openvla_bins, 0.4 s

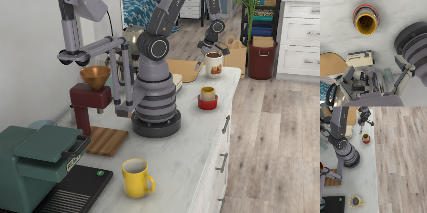R 162 -171 1582, -32 79 53, -27 46 -85, 92. Camera 776, -4 -88 -46

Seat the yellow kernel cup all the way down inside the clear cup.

done
